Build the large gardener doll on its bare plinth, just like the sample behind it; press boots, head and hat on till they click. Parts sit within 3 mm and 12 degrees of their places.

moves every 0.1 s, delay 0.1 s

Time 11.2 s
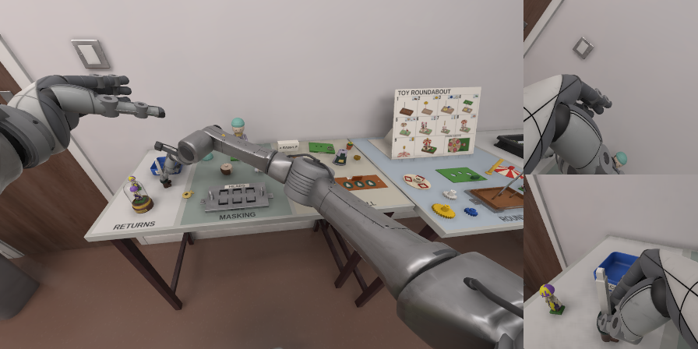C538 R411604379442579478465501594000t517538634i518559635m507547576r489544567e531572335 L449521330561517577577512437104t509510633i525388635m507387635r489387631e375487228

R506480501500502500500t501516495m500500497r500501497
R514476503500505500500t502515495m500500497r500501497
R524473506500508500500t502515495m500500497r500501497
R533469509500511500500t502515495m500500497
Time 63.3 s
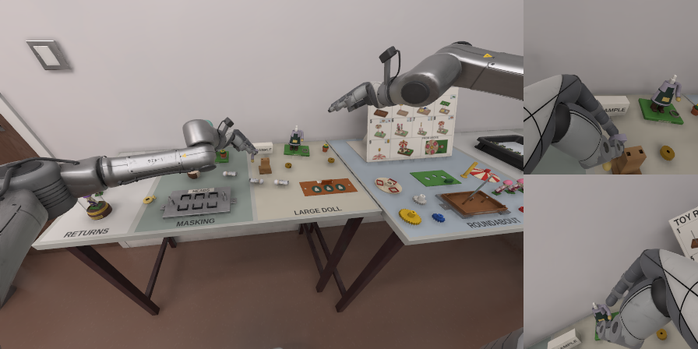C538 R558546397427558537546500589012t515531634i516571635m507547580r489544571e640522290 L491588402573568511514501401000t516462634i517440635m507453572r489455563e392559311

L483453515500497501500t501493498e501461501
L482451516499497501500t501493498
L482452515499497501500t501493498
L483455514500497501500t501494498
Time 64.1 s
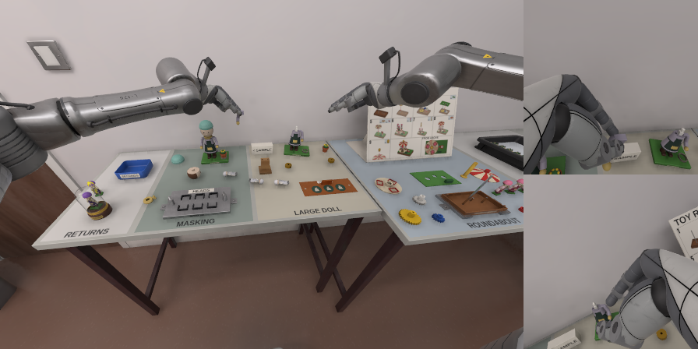C538 R558547397427558537546500589012t515531634i516571635m507547580r489544571e640522290 L478555414570570515521500402000t516462634i517440635m507453572r489455563e393533310

Le504495501
hold
hold
hold
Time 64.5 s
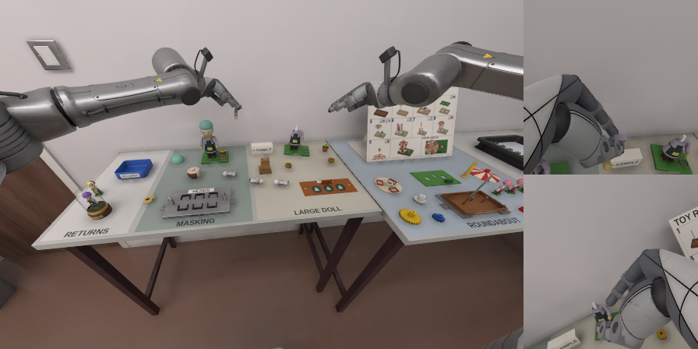C538 R558546397427558537546500589012t515531634i516571635m507547580r489544571e640522290 L477551415570570515521500402000t516462634i517440635m507453572r489455563e394529310

B501502497
B503507487
B507516471
Lt501493498i501505499 B511524454
B515532441
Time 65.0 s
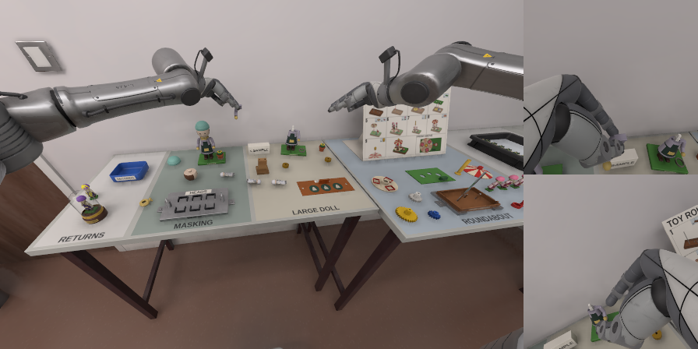C538 R558546397427558537546500589012t515531634i516571635m507547580r489544571e639522290 L477551415570570516521500402000t516462634i517440635m507453572r489455563e394530310

B518537432
B520539427
B520539426
B519538429
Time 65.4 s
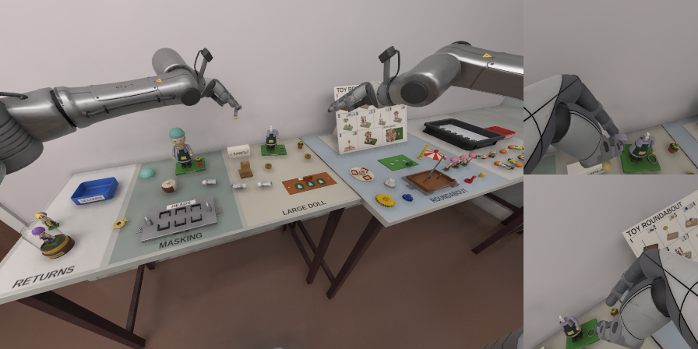C538 R558546397428558537546500589012t515531634i516571635m507547580r489544571e640522290 L477552415570570515521500402000t517461634i518439636m507453572r489455563e394530310

B517534437
L499498498 B514528448
B509520462
B505511478
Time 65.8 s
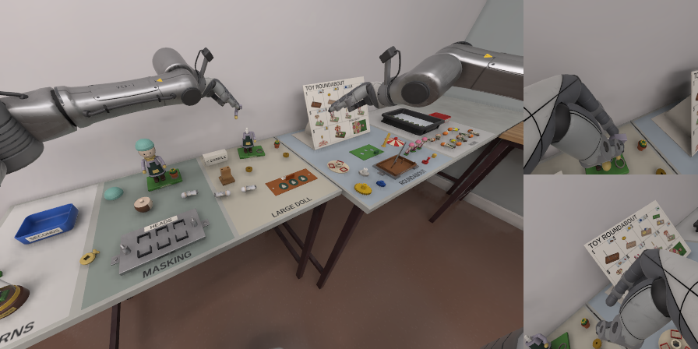C538 R558546397427558537546500589012t515531634i516571635m507547580r489544571e640522289 L477552415570570515521500402000t517461634i518439636m507453572r489455563e395529310

hold
hold
hold
hold
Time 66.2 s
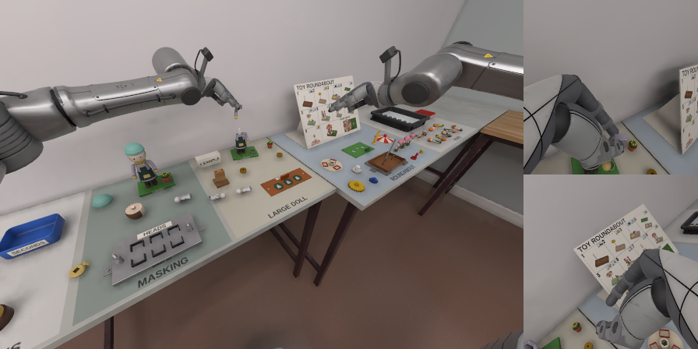C538 R558546397427558537546500589012t515531634i516571635m507547580r489544571e640522289 L477551415570570515521500402000t517461634i518439636m507453572r489455563e394529310

hold
L493509503500498500500
L488519507499496500500
L482529512498495500500i501506498
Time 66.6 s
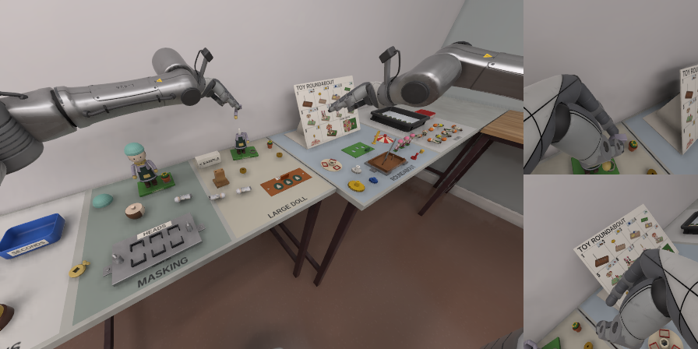C538 R558546397427558537546500589012t515531634i516571635m507547580r489544571e640522290 L476552416570570516522500403000t517461634i518439636m507453572r489455563e394530310

L479534515498494499500
L477537516498493499500
L477537515498493500500e502520503
L480533513499493500500i500505498e503516503
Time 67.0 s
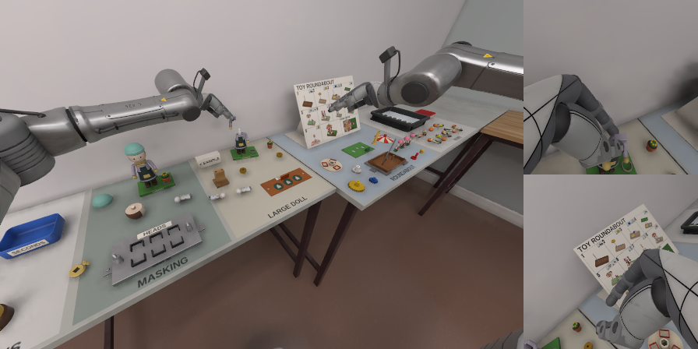C538 R558546397427558537546500589012t515531634i516571635m507547580r489544571e640522290 L468566422569570519530497405000t517461634i518439636m507453572r489455563e394538311

L483528512499494500500e504516503
L487522509499495500500
L489517507499497500500
L493509503500498500500
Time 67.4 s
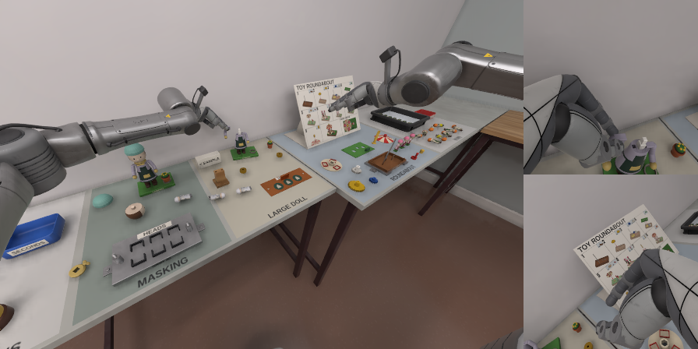C538 R558546397427558537546500589012t515531634i516571635m507547580r489544571e640522289 L461579428567570523538495408000t517461634i517439636m507453572r489455563e394544312

hold
L499499498
hold
hold
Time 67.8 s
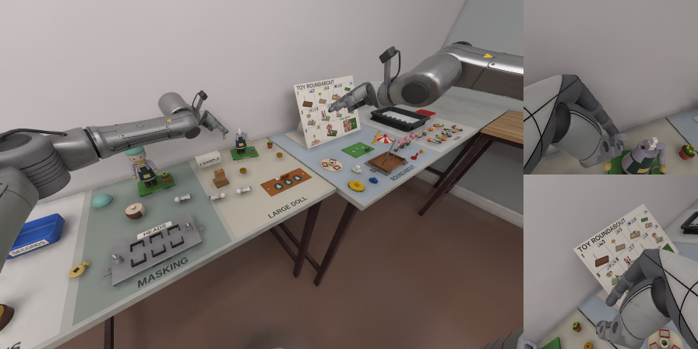C538 R558546397427558537546500589012t515531634i516571635m507547580r489544571e640522289 L460581429567571524539495408000t517461634i517439636m507453572r489455563e395546313

hold
L500499499
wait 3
L509499500
L517500502500501499500
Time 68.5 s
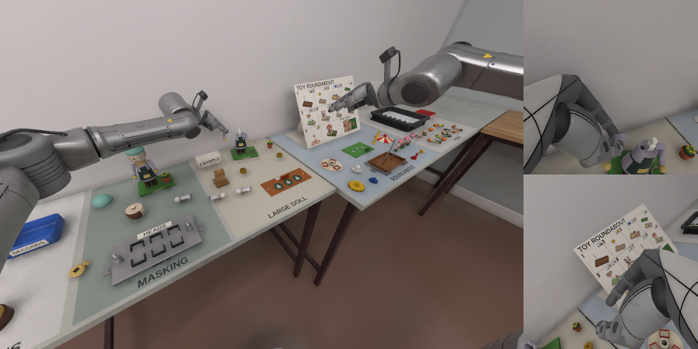C538 R558546397427558537546500589012t515531634i516571635m507547580r489544571e640522289 L460581429567571524539495408000t517461634i517439636m507453572r489455563e395546313

L520501502500502499500
L515501502
L511502500500501500500
L506503500
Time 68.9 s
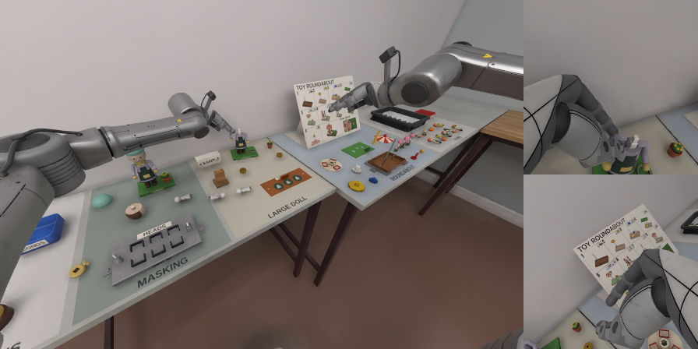C538 R558547397427558537546500589012t515531634i516571635m507547580r489544571e640522289 L468582430568570523537494407000t517461634i517439636m507453572r489455563e399547315

L503504499
L500503499500500499500
L499501498
L499500498
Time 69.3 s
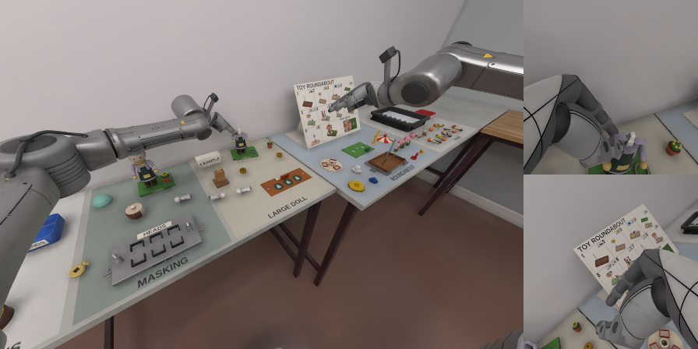C538 R558546397427558537546500589012t515531634i516571635m507547580r489544571e640522289 L469584431568570522537494407000t517461634i517439636m507453572r489455563e401548316

L499501498
hold
L499501499
L500501499
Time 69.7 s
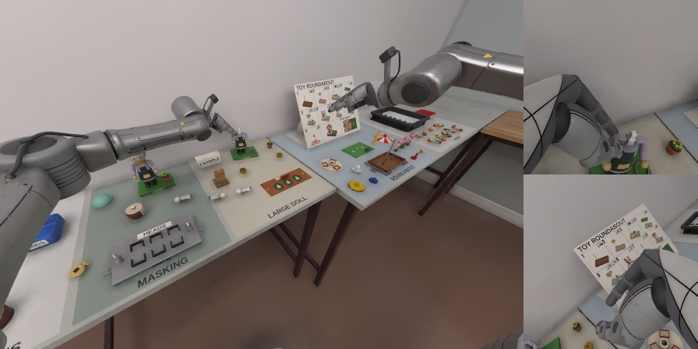C538 R558546397427558537546500589012t515531634i516571635m507547580r489544571e640522289 L469584430568570523537494407000t517461634i517439636m507453572r489455563e401549316

L500501498
L499500498
hold
hold
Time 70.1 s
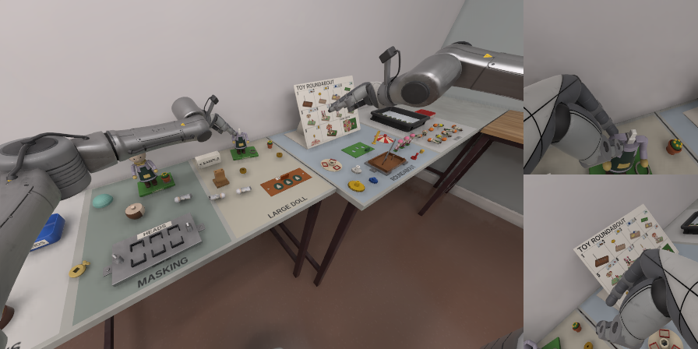C538 R558546397427558537546500589012t515531634i516571635m507547580r489544571e640522289 L469585430568570523537494407000t517461634i517439636m507453572r489455563e401549316

L499500499
L499502499
L500503498
L499503498
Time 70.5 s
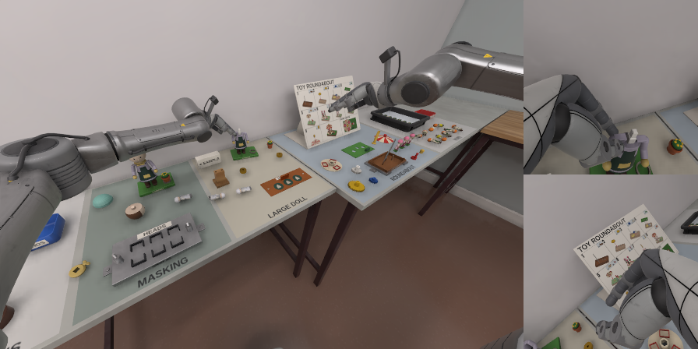C538 R558546397427558537546500589012t515531634i516571635m507547580r489544571e640522289 L469586431568570523537494407000t517461634i517439636m507453572r489455563e401550316

L499502498
L499502499e503499503
hold
hold
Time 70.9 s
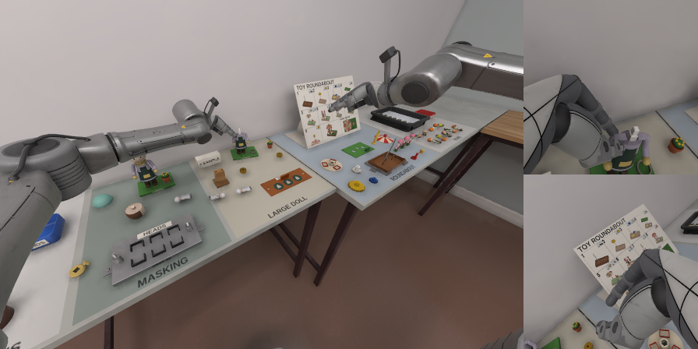C538 R558546397427558537546500589012t515531634i516571635m507547580r489544571e640522289 L469587431568570523537494407000t517461634i517439636m507453572r489455563e401550316

L500500498
hold
hold
hold
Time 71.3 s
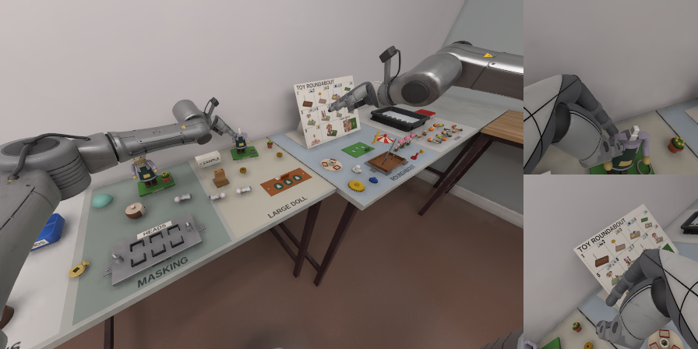C538 R558546397427558537546500589012t515531634i516571635m507547580r489544571e640522290 L469587431568570523537494407000t517461634i517439636m507453572r489455563e401549316

Rt499496501i499506501
Rt497484502i499520502
Rt495470501i499529501 L499499499
Rt494465498i500530499
Rt496474497i501524497
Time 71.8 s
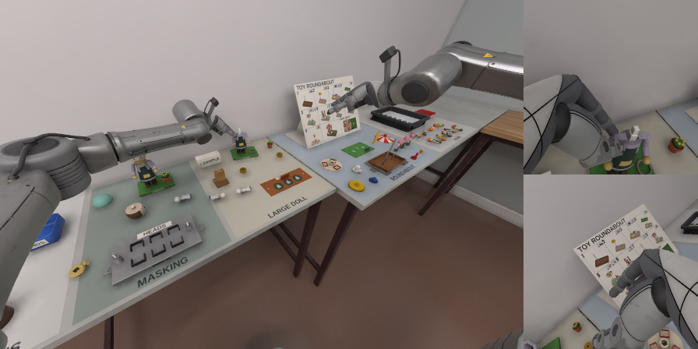C538 R558546397427558537546500589044t512510636i515594637m507547580r489544571e640522290 L469587431568570522537494407000t517461634i517439636m507453572r489455563e401549316

hold
hold
hold
R499498499t501503500i500499500 Lt500495499i501504499
R497497498t501507501i500495501 Lt500498500i500501500
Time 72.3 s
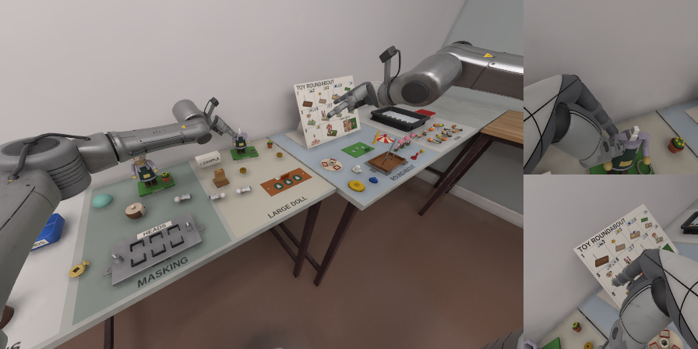C538 R558546397427558537546500589072t509490633i516610635m507547580r489544571e640522290 L469587431568570522537494407000t517461634i517439636m507453572r489455563e401549316

R486496492500496500500t502509500i500492500 Lt500501500i500499500
R472496485500492499500t502510500i500493499
R459494479500489499500t502510500 Lt500501500i500499500
R452493476499487499500t502511497i500495499 Lt500501500i500499500
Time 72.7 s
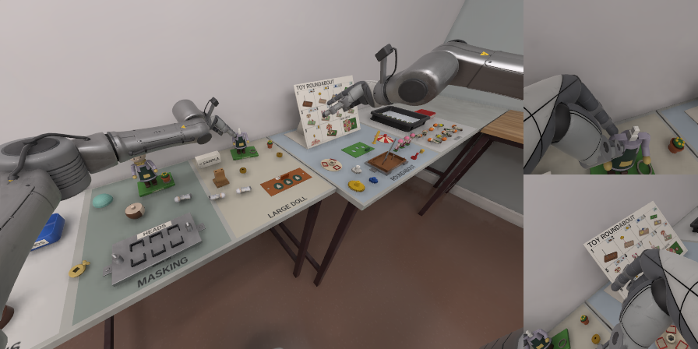C538 R551545393425558532540500592055t511502634i516599636m507547580r489544571e639522290 L469587431568570522537494407001t516462634i517438636m507453572r489455563e401549316

R449493474499485498500t503511494i500492497 Lt499503500i499497500
R448493474499485498500t503511490i500490493e487497520 Lt499507499i499493499m500500502r500501502
R448493474500485499500t502505494i500489490e485498522 Lt499508500i499493500m500499504r500501505
R447494473500485499500t501503495i500496495e483498524 L498498498t499504500m500499504r500501506
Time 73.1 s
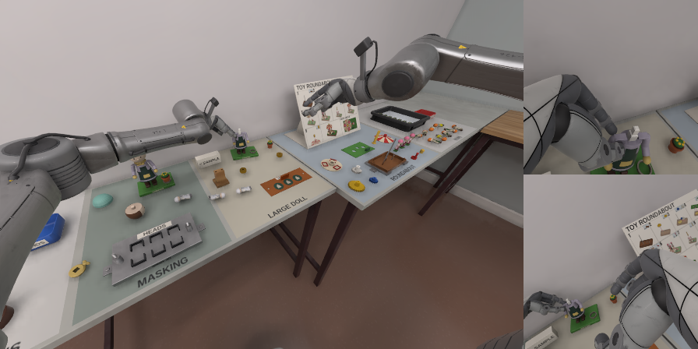C538 R530543382422561516521500598036t514516626i517589631m507547580r489544571e635521297 L469587431568570522537494407008t516467634i517434635m507453573r489455564e401549316

R447495473500485499500t501502497i500496495e481500526 L492495495m500499504r500501505
R447495474500485499500t500501501i500499500e478500527 L484491492i500499500r500501503
R447496474500485499500t500504502i501495500m500500498r500500498e475500528 L476486489m500500502r500500502
R447496474500485499500t500500501i500499498m500501500r500500501 L470481486m499500502
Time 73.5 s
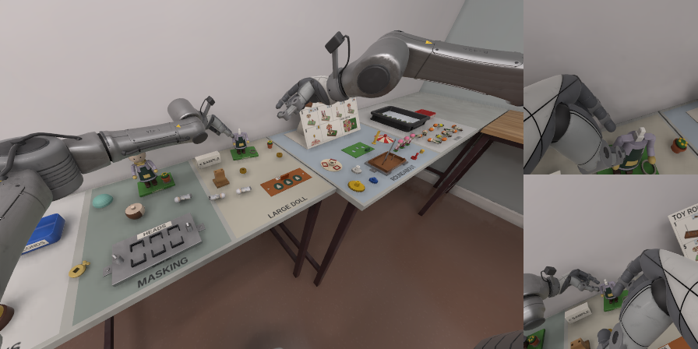C538 R509541371422562500500500600032t514518624i517584625m507547580r489544571e628520306 L465585429568570523537494407013t515470634i516429636m507452577r490457570e398548314

R447496473500485499500t500500501i500499499r500500501 L464480479500497499500
R448497473500485498500t500503500i500497499m500500499r500500499 L458481472501495499500
R447498473500485498500t500500498i499501500m500500501r500499500 L455483467501493498500m500501501
R447498473500486499500t500502499i500498499m500499500r500500499 L454484466501493498500e460494465
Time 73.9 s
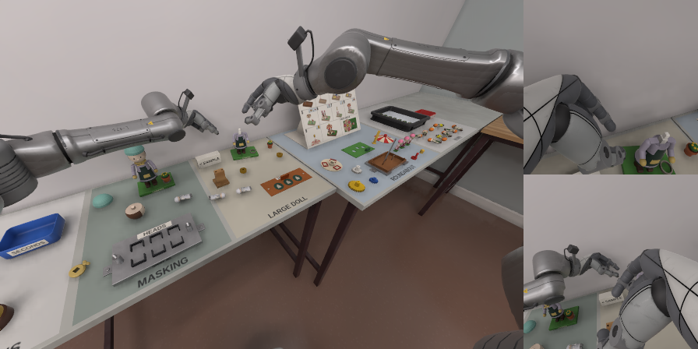C538 R488540360425564483479501598028t514520625i517581625m507547579r489544570e616520317 L450577420567569527542495409013t515469634i517429636m506452579r490456571e385545306

R448500474501486499500t500499498i500502499m500500501r500500501 L454484466501493498500m500501501e463490463
R449502474501485499500 L455483466502493498500
R449506474501485499500e456506524 L456484466502493498500m500500501
R449511475500486500500t500499499 L455484467501493498500
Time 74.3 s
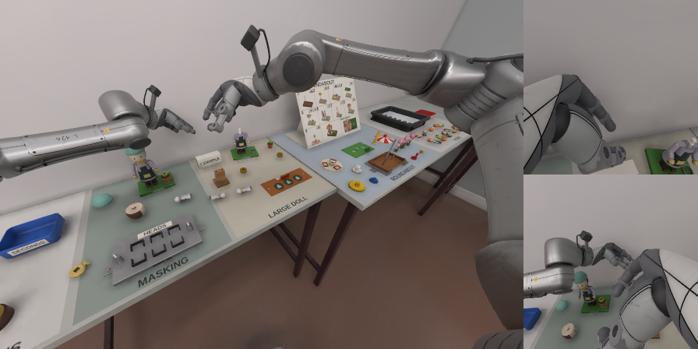C538 R467541348432566468459501591029t515520623i517582624m507547580r489543571e600520328 L431571407566566536551496414012t515469634i517429636m507453580r490456571e369542290

R450515475500487500500 L455483466501493498500
R453520476501487500500 L456484466501493499500
R455523476501487499500 L456484467502493499500
R456527476501488499500 L456483467502493499500e483486456
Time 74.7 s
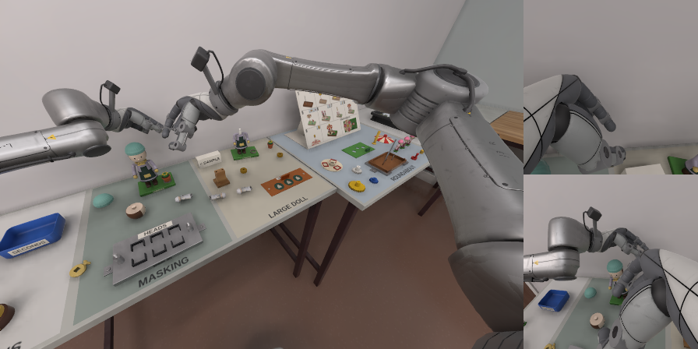C538 R447548338440567456441501581030t514519622i517582624m507547580r489544571e581525337 L413564393563564545560497420012t515469634i517429636m507453580r490456571e358539272

R457530477501488500500 L456483467502493499500e486484456
R458532478501488500500 L457482466502493499500
R460534479501489500500 L457483467501493499500
R461536480501490500500 L457484467501492499500
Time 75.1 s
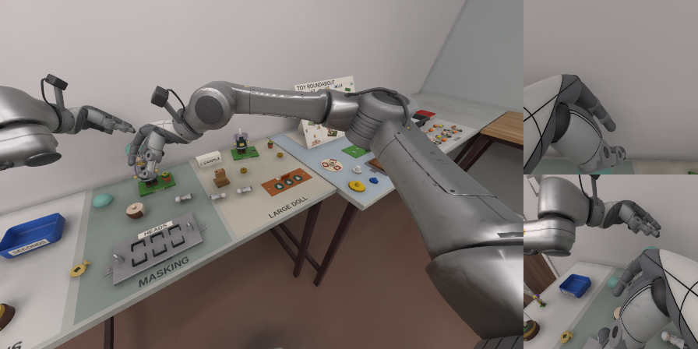C538 R429561328450568447428501569030t514519622i517582624m507547580r489544571e562535341 L395558380559561553568498427012t515469634i517429636m507453580r490456571e352533253

R463538480501490500500 L457483467502492499500
R464540481501490500500 L458484467502493499500
R465541481501490500500 L462485471502494499500
R466542482501491500500 L468487475502495499500
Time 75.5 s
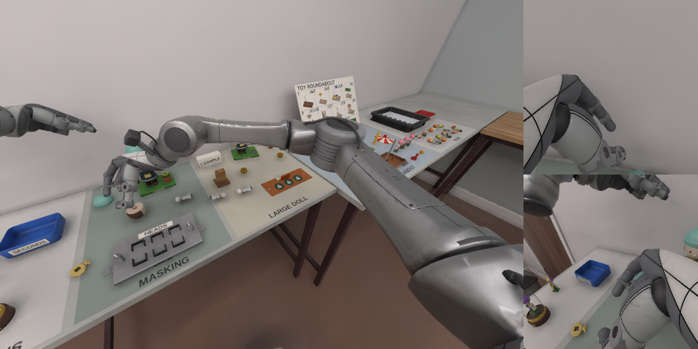C538 R414578320459569441418501558030t514519622i517582624m507547580r489544571e544549341 L376551367553559561576499435012t515469634i517429636m507453580r490456571e351527234

R467543483501492500500 L475489480501495500500
R469543484501492500500 L481491485501496500500
R473540485501493500500 L490495491
R477535487501494500500 L497498496
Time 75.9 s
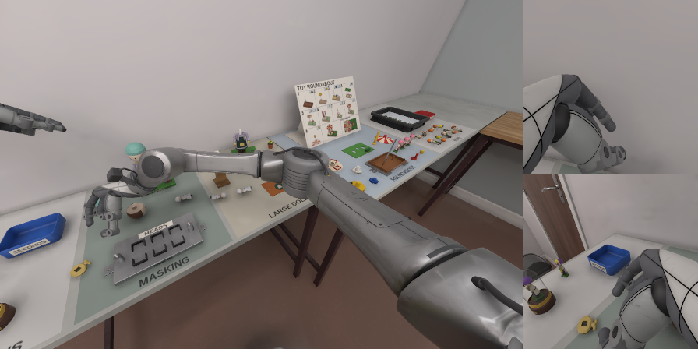C538 R400595313468570436411501546030t514519622i517582624m507547580r489544571e528565336 L366547360550557565580499440012t515469634i517429636m507453580r490456571e352522223

R482528490501495500500
R487521493501497500500
R494511496
hold
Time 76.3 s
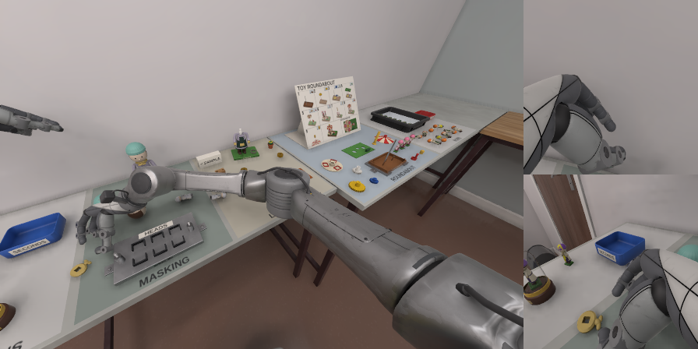C538 R393607309472571435408501540030t514519622i517582624m507547580r489544571e518575329 L366547360550557565580499440012t515469634i517429636m507453580r490456571e353522222

R501499500500500501500
hold
R501499499
hold
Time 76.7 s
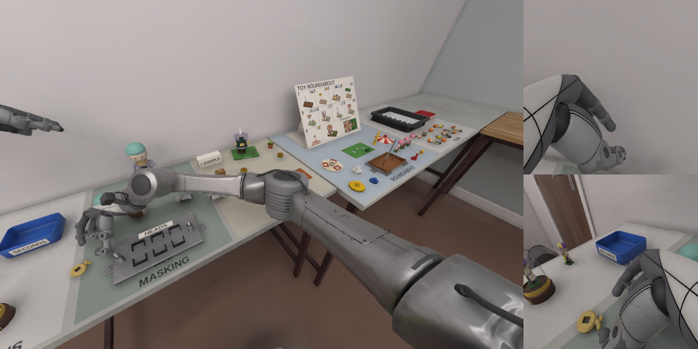C538 R393607309472570435408501540030t514519622i517582624m507547580r489544571e517576328 L366547360550557565580499440012t515469634i517429636m507453580r490456571e353522222

hold
R502499500 L503498499
R503499500
hold
hold
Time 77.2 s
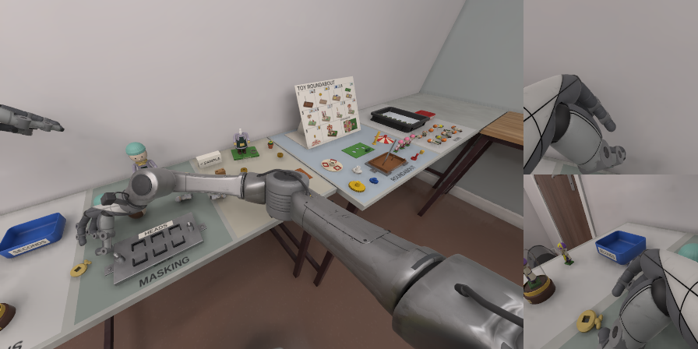C538 R394607309472570435408500540030t514519622i517582624m507547580r489544571e518576329 L366547360550557565580499440012t515469634i517429636m507453580r490456571e353522222

hold
R498506489e495497499
R494512480501500500500e492493498
R493514477e490492497
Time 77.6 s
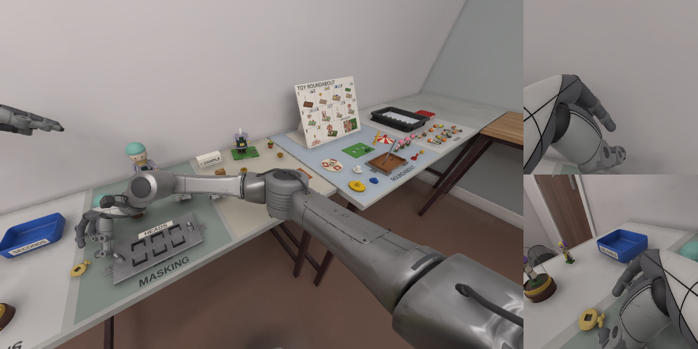C538 R393609307472571435408501540030t514519622i517582624m507547580r489544571e517576329 L366547360550557565580499440012t515469634i517429636m507453580r490456571e353522222

R494511480e490493497
R496508484e491495497
R496505488e493496497 L502499500
R498502493e494499497
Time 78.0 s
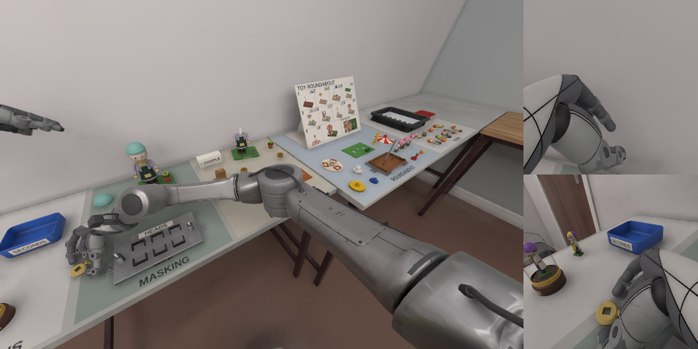C538 R390613300472571435408500540030t515519622i517582624m507547580r489544571e514572328 L366547360550557565580499440012t515469634i517429636m507453580r490456571e353522222

Re496501498
hold
hold
Rt500501501i500498500
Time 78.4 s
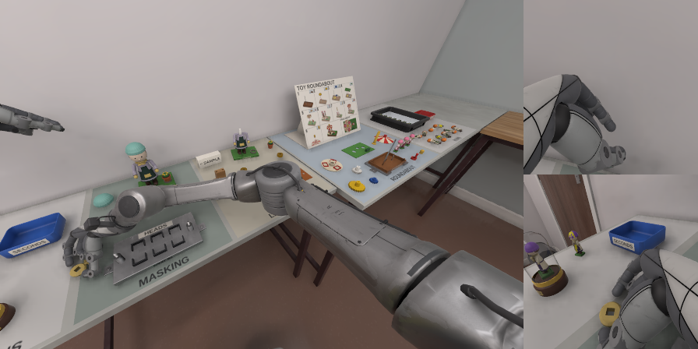C538 R389613299472571436409500540029t515519621i517582624m507547580r489543571e513570328 L366547360550557565580499440012t515469634i517429636m507453580r490456571e352522223

Rt500505501i500495500
hold
Ri501495500
Rt501504500i501495500
Rt501504500i501495500
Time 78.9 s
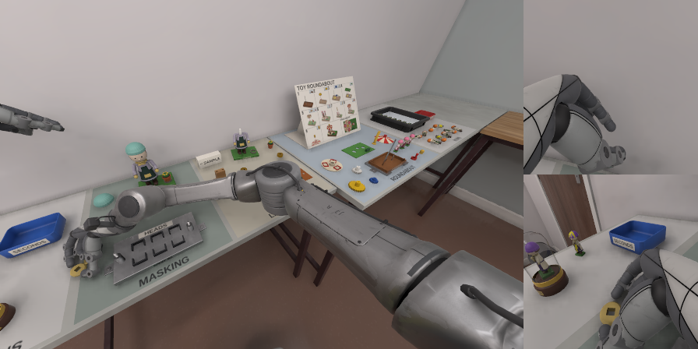C538 R389613299472571436409500540023t515523622i517577624m507547580r489543571e513570328 L366547360550557565580499440012t515469634i517429636m507453580r490456571e352522223

Ri500495500
Rt501504500i500495500
Rt501504500i501495500
Rt500502500i500498499
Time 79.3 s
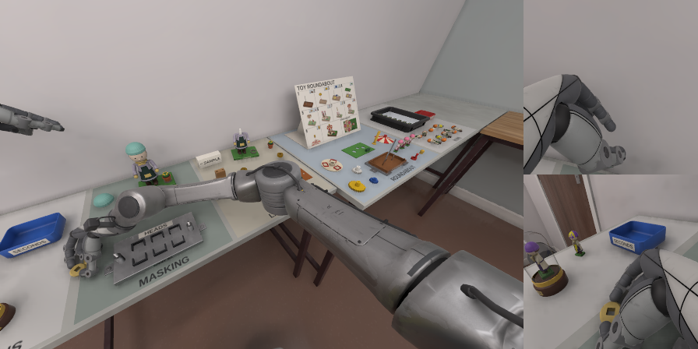C538 R389613299471571436409500541017t516526622i518572624m507547580r489543571e513570328 L366547360550557565580499440012t515469634i517429636m507453580r490456571e352522223

Rt500504499i501496498m500500497r500501498
Rt500504499r500500497
Rt501506499i501495498m500500496r500500497
Rt500506499m500500497r500500497
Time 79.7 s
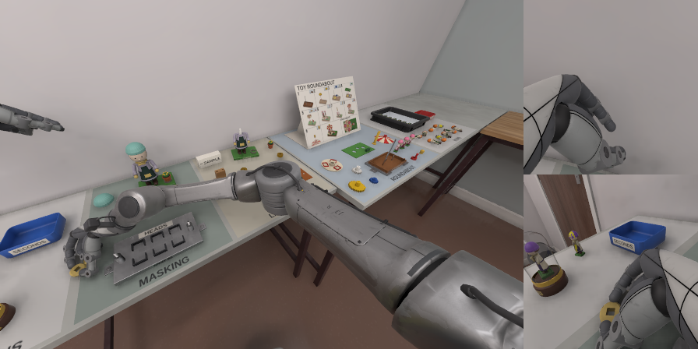C538 R389613299471571436409500540016t516527622i518571623m507547578r489544569e513570328 L366547360550557565580499440012t515469634i517429636m507453580r490456571e353522223

R502501498t500505499m500500497r500500497
Rt500505499m500500497r500500497e499510497
Re499516495
R501500498m500500497r500501497e498518494
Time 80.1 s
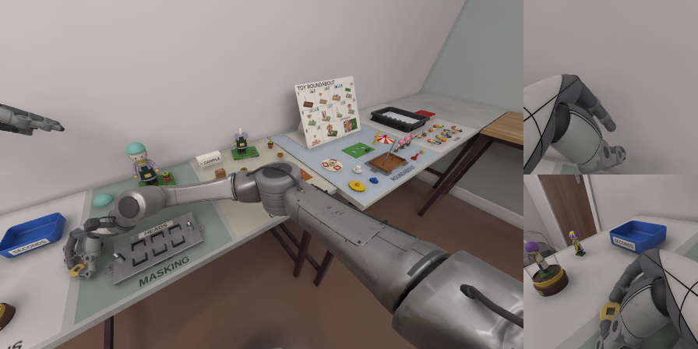C538 R389613299472571436408500540015t516528622i518571623m507547574r489544566e513571328 L366547360550557565580499440012t515469634i517429636m507453580r490456571e353522223

R501496499
R502491500
R503485501500501500500t500504499i500496499m500501498r500501499
R505482504500503500500t500503500i500497500m500501500r500501500
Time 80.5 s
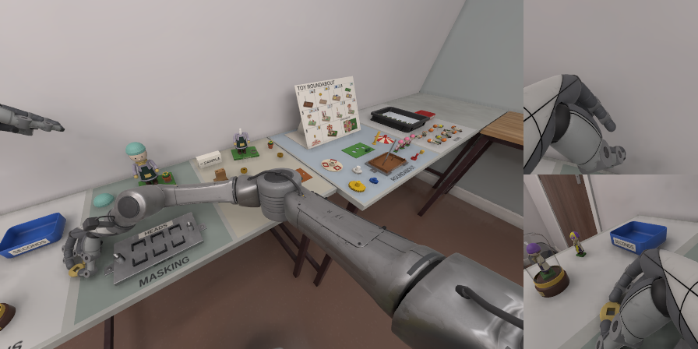C538 R390612298472571436408500540015t516528622i518571623m507547571r489545563e514574327 L366547360550557565580499440012t515469634i517429636m507453580r490456571e353522223

R509478509500506500500m500500501r500500501
R513473513500508500500m500499502
R518467519500511500500m500499502r500499502
R522462524500514500500
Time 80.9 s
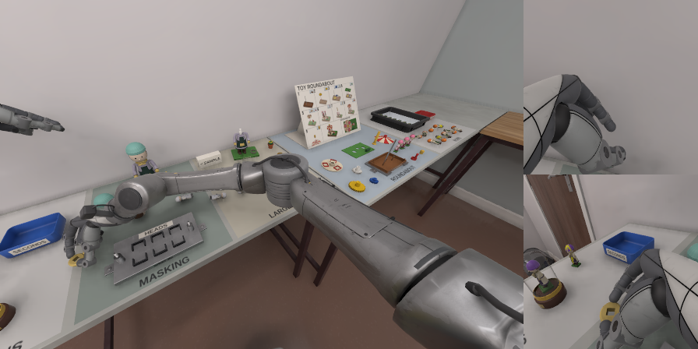C538 R392604302467571438412500547016t516527622i518571624m507547572r489545564e518565332 L367547360550557565580499440012t515469634i517429636m507453580r490456571e353522223

R526460528500517500500
R527460530500519500500t500504499i501495498
R528464531500520500500t500505499i501494498r500500499
R528469531500519499500t500506499m500501499r500501499e522442496
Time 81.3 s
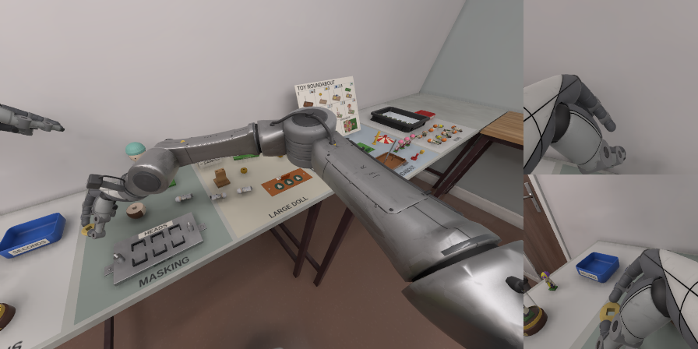C538 R401588314453571447425500566015t516527622i518571624m507547573r489544565e529539337 L366547360550557565580499440012t515469634i517429636m507453580r490456571e353522222

R529474532500520499500m500501498r500501498e521453494
R529479532500520499500r500501498
R528483532500520499500t500506499m500500498
R528486532500520499500t500505499
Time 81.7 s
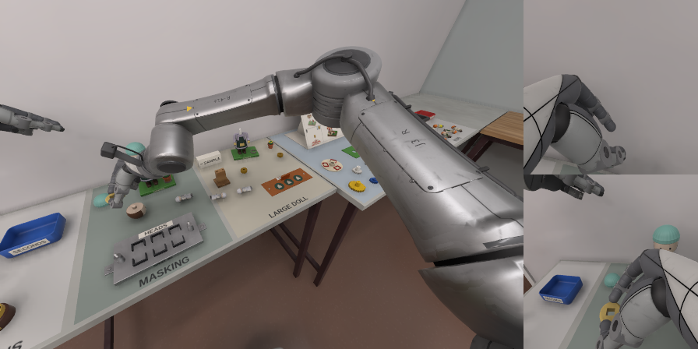C538 R412577328440571462446500584015t516528623i518571624m507548571r489546563e538517335 L366547360550557565580499440012t515469634i517429636m507453580r490456571e353522223

R528489531500521499500
R528492531500521500500
R527494532501521500500
R527496533501521499500
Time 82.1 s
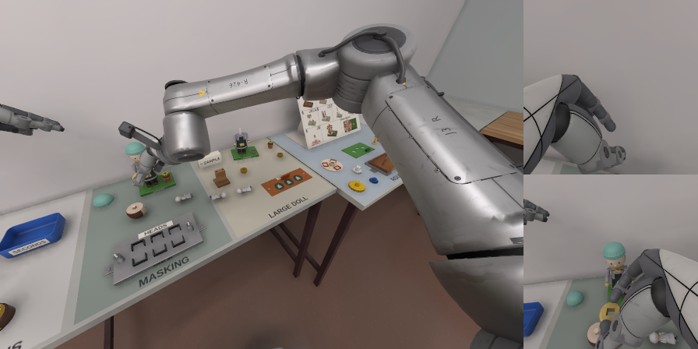C538 R422572342432571480472500596015t516528623i518571624m507548570r489546562e546512334 L366547360550557565580499440012t515469634i517429636m507453580r490456571e352522222

R527498531500520499500
R527499532500520499500
R527500532500521499500
R527500532500521500500e500497499
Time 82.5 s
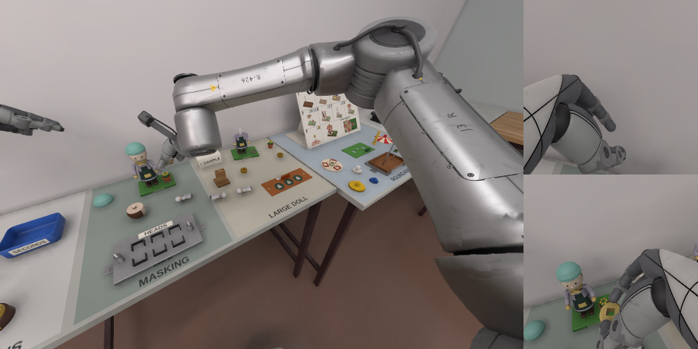C538 R433571357429571500500500600015t516528623i518571624m507548570r489546562e551510334 L366547360550557565580499440012t515469634i517429636m507453580r490456571e352522222

R527501532500521500500
R527501532500521499500
R527502532500521499500
R526502532500521499500
